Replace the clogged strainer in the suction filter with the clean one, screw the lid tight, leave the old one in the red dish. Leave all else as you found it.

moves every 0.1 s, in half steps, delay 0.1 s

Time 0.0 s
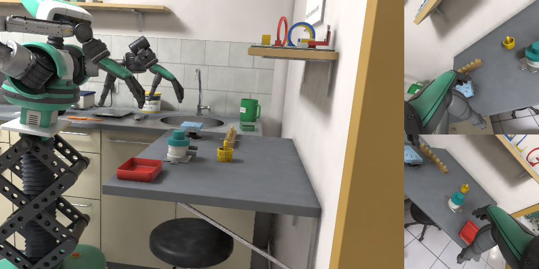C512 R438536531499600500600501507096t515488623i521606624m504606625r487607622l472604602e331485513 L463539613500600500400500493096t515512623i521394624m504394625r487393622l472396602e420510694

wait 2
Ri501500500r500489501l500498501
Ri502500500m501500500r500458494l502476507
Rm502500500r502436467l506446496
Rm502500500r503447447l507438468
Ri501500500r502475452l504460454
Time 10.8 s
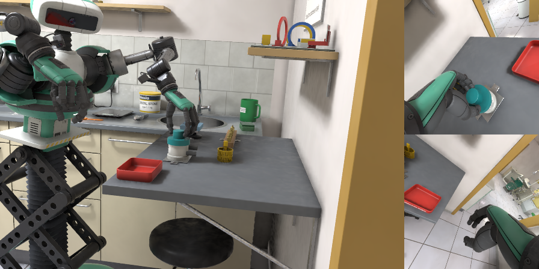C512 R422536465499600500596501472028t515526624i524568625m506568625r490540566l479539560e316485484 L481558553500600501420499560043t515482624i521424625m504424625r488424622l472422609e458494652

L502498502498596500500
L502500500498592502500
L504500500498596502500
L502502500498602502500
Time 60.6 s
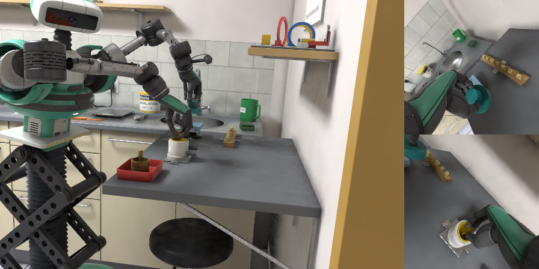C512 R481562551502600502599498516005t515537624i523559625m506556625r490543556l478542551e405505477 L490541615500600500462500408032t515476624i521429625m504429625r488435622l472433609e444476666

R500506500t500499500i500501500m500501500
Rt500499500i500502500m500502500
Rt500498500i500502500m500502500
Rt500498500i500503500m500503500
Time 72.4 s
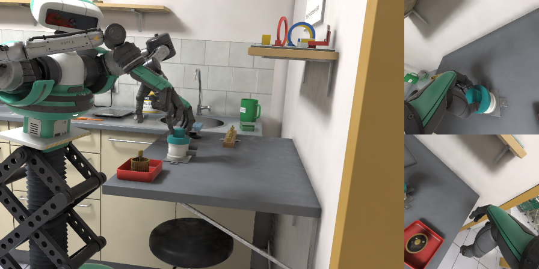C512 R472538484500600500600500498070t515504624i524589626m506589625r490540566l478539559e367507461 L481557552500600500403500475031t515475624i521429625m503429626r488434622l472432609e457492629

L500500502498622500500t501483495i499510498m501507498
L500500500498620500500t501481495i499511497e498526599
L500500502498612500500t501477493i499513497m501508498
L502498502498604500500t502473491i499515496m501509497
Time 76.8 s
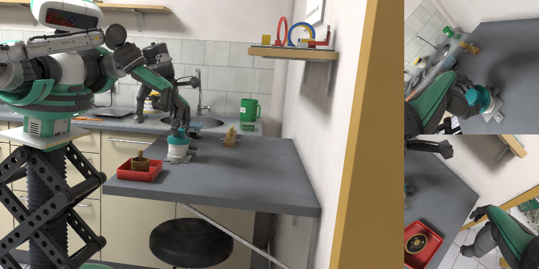C512 R472538484500600500600500498070t515504624i524589626m506589625r490540566l478539559e367507461 L482557552500600500460500408038t515479624i521427626m504426625r488427622l472426609e455501610

Li499504499m500501500r500506500l500504500
Lt501481495i499512497m500505498
Lt503467488i499521494m500510497
L498500500500502500500t504461483i499525492m500512496
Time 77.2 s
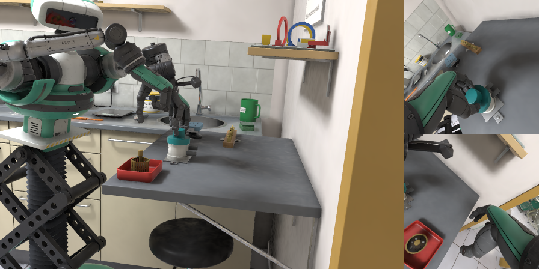C512 R472538484500600500600500498070t515504624i524589626m506589625r490540566l478539559e367507461 L482557552500600500462500408034t515476624i521428625m504427625r488433622l472431609e455501610

L498498500500522500500t504463484
L498498500500550500500i499526492m501513496r500501500l500501500e502462530
Re500506500 L498498502500582500500t503464485e504446550
L498498502500604500500t502466486
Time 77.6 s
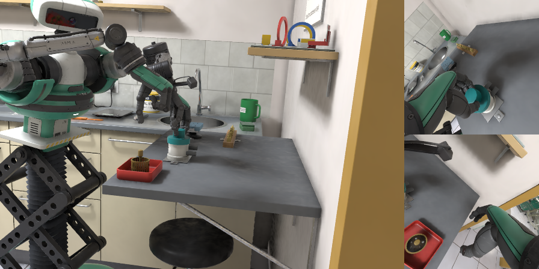C512 R472538483500600500600500498070t515504624i524589626m506589625r490540566l478539559e367506461 L482557551500600500448500414031t516474624i521428625m504427625r488434622l472432609e455498612

L500500502500616500500t502469488i499523494m500512497
L500500502498620502500t501473490i498520495m500510497
L500500502498620502500t502476492i498517496m500509498
L500500504498620500500t502478493i499515496m501508498e507508614
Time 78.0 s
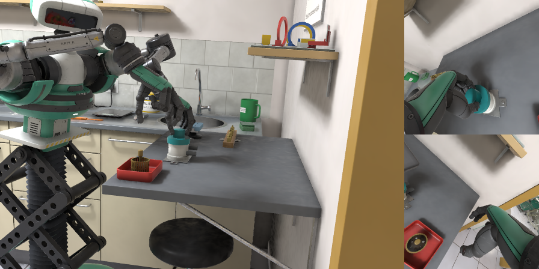C512 R472538483500600500600500498070t515504624i524589626m506589625r490540566l478539559e368507461 L481557552500600500404500473031t515475624i522429626m504428625r488435622l472432609e457492629

L500500504498620500500t501480494m501507498
L500500504498620500500e498526601
L502500502498614500500t501477493i499516496
L502498502498604500500t502474492i499517496m500508498
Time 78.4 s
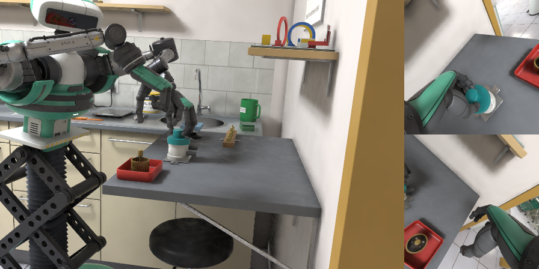C512 R472538484500600500600500498070t515504624i524589626m506589625r490540566l478539559e368507461 L481558552499600501415499553032t515476624i522429625m504428625r488435622l472432609e459495650

L502498502498596500500t502472490i499518495
L504498502498594500500t502471490m500509497
L504498502498592500500t502472491
L504500502498596500500m501508497e516572480
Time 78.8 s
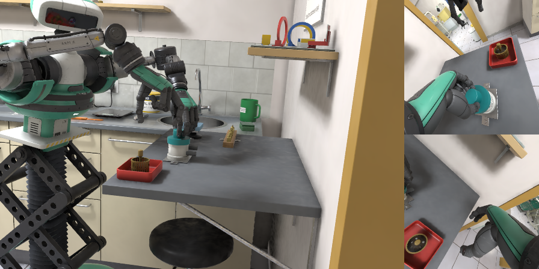C512 R472538484500600500600500498070t515504624i524589626m506589625r490540566l478539559e368507461 L481558552500600501469499595031t515476624i522430626m504429625r488435622l472432609e459503658

L506500501500604500500
L506500501500610502500t501473491i499517495
L504500502500616502500e513528408
L504500500500616502500
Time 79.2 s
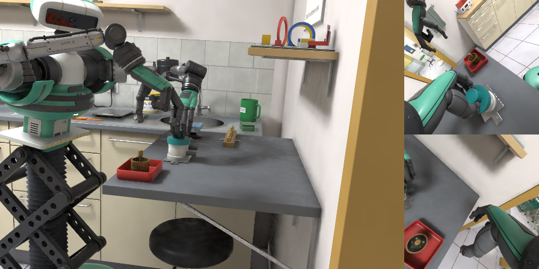C512 R472538484500600500600500498070t515504624i524589626m506589625r490540566l478539559e368507461 L481558553501600501537499593032t516476624i522429626m505429625r488435622l472432609e462515651

L504500500500610502500
L502500500500590502500t500486497i499509498m500504499
L502498500500566502500t500501500i500501500m500501500e491490423
L500498500502540500500i500499500m500499500r500499500l500499500
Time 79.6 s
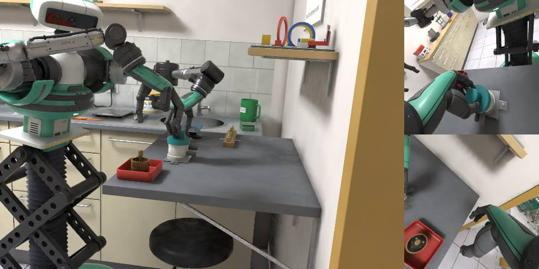C512 R472538484500600500600500498070t515504624i524589626m506589625r490540566l478539559e368507461 L481558553500600500590500544032t516476624i522429626m505428625r488435622l472432609e462517631

L500500500502516500500t500501500i500499500m500498500r500498500l500498500
L500500502502492500500t499501500i500498500m500498500r500497500l500497500
L500500502500472500500t499502500i500498500m500497500r500496500l500496500
L500500500500448500500t499506500i499496500m500496500r500491500l500491500
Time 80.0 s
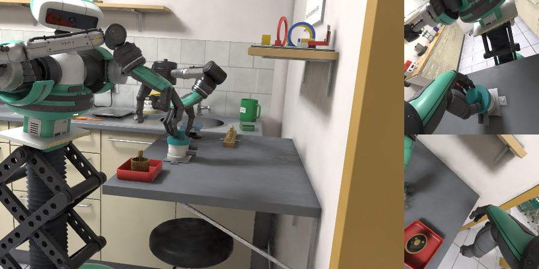C512 R472538484500600500600500498070t515504624i524589626m506589625r490540566l478539559e368507461 L482558553500600500595500530037t517478624i522427626m504426625r488433622l472431609e462516625

L498500500500422502500t499505500i499498500m500498500
L498498500500402502500t499503500m499500500r500494500e502498604
L498498500498388500500m500501500
L498498500498386500500m500501500
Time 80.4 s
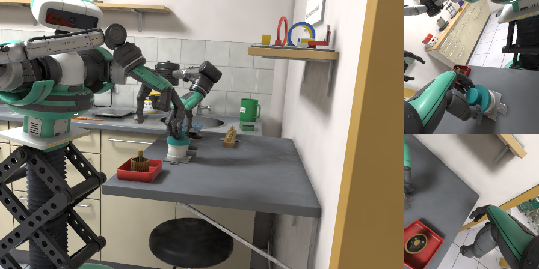C512 R472538483500600500600500498070t515504624i524589626m506589625r490540566l478539559e368507461 L482558553500600501577499564044t516483624i522424626m504423625r488425622l472423609e463517640

L496498498498388500500t500499500e484466584
L498496498498394500500
L498498496498400500500e484440536
L498500496498402500500
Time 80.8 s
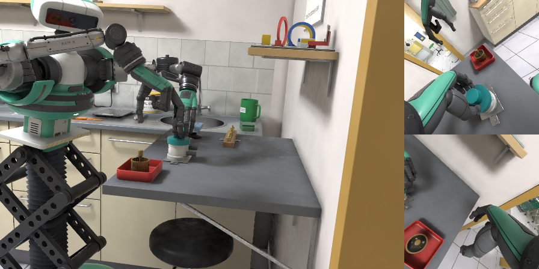C512 R472538484500600500600500498070t515504624i524589626m506589625r490540566l478539559e368507461 L481558553500600501502499600043t515482624i521424626m504424625r488424622l472422609e461511657

L498498498500402502500e495460493
L498500498500402502500
L500500498500398500500
L502500496502388500500
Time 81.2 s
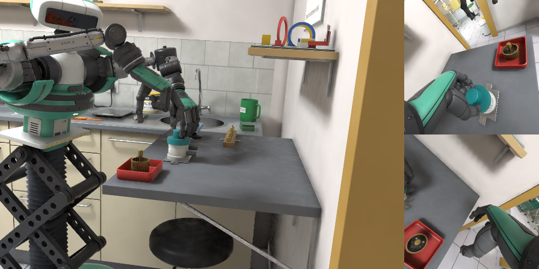C512 R472538484500600500600500498070t515504624i524589626m506589625r490540566l478539559e368507461 L481558552499600500439499579043t515482624i521424626m504424625r488424622l472422609e459502657

L502498496502380500500
L502498496502378500500
L502498498502378500500e496480384
L502500500502378500500
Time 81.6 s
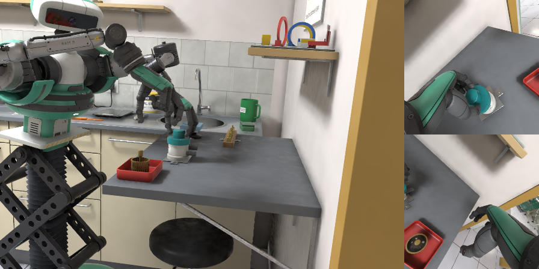C512 R472538484500600500600500498070t515504624i524589626m506589625r490540566l478539559e368507461 L481558552500600499401500513043t515482624i521424626m504424625r488424622l472422609e460499641

L500498502504378500500e485504389
L498500500502380502500
L498500500502392502500
L498500500502412502500e482520436
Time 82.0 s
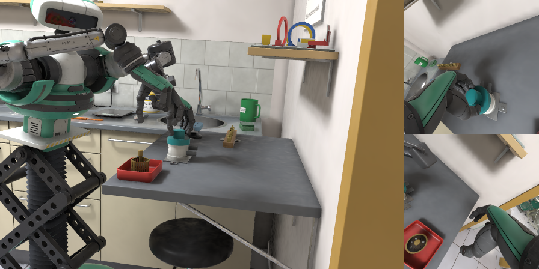C512 R472538484500600500600500498070t515504624i524589626m506589625r490540566l478539559e368507461 L482558552501600499423500436043t515482624i521424626m504424625r488424622l472422609e458499620

L498500502502438502500t500496500i500506499m500504500r500505500l501506500e482500452
L498498500500464500500t500495500m500505500
Li500506500m500505500r500505500l500506500
L498500500t500496500i499500500m499500500r500505500l500504500
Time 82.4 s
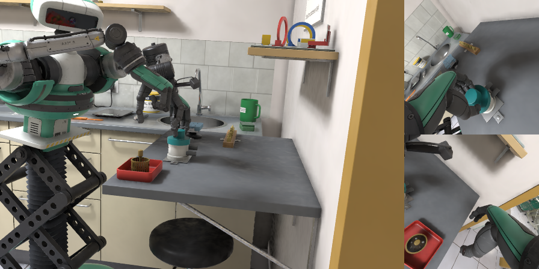C512 R472538484500600500600500498070t515504624i524589626m506589625r490540566l478539559e368507461 L482558552500600500461500408038t515479624i522427625m504426625r488427622l473426609e455501610

Lt500496500m500499500
Lt500489498i499507499m500504499r500504500l500503500
Lt502475492i499516496m501509497
Lt504463485i499524493m500514496
